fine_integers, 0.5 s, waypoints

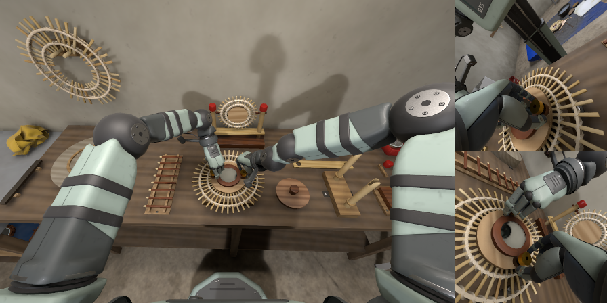R 498 -62 82, -1 -1 -100, 82 57 -1, 19, tips 12 18 104, 13 61 105, 5 37 59, -8 34 53. L 501 50 78, -1 0 -100, 88 48 -1, 20, tips 13 -17 105, 13 -62 105, 5 -37 61, -9 -33 55. Base. Head 0 50. Camera 133 -1 648, 63 0 -77, 0 -100 0
49841,-6187,8179,-14572,-27815,208,1889,1249,1758,10442,1276,6084,10496,544,3731,5939,-823,3383,5260,50075,5002,7805,-16034,-26912,54,1995,1252,-1678,10466,1262,-6194,10521,530,-3672,6105,-875,-3340,5453,0,0,0,-7,8788

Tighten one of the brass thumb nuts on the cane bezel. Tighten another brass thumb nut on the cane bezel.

49807,-6039,8213,2421,-31307,94,1868,1177,1792,10446,1277,6054,10493,544,3637,6182,-827,3357,5490,50098,5083,7956,499,-31348,-75,1952,1260,-1699,10485,1215,-6199,10513,530,-3664,6232,-878,-3340,5472,-5,5,-3,-7,8788
